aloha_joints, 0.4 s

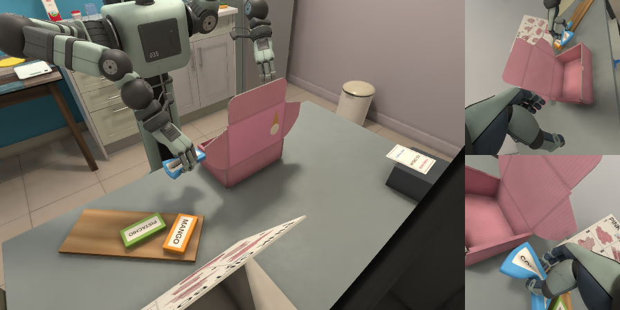R joints 118 42 56 99 43 3 -48, 570 -186 922, -5 5 -100, 96 28 -3, 27, tips 14 19 105, 17 59 105, 3 58 105, -11 55 102. L joints 163 9 6 122 -4 -5 -39, 494 160 1021, 12 15 -98, -80 60 -1, 60, tips 12 -3 104, 18 -76 105, 4 -76 105, -11 -76 102. Torso joints 690. Base. Camera 1056 -390 1379, -61 45 -65, 61 79 -3
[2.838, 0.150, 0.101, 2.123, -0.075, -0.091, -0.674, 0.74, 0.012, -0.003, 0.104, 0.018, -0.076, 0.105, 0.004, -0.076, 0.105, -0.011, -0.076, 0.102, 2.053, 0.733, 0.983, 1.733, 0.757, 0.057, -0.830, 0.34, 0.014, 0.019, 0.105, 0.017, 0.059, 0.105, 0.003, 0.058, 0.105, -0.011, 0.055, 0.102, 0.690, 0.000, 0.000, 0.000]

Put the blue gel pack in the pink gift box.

[2.840, 0.150, 0.101, 2.123, -0.075, -0.092, -0.674, 0.75, 0.012, -0.003, 0.104, 0.018, -0.075, 0.105, 0.004, -0.076, 0.105, -0.011, -0.077, 0.102, 2.028, 0.422, 1.051, 1.696, 0.898, 0.182, -0.441, 0.15, 0.013, 0.024, 0.104, 0.017, 0.057, 0.105, 0.003, 0.057, 0.105, -0.011, 0.052, 0.102, 0.689, 0.000, 0.000, 0.000]
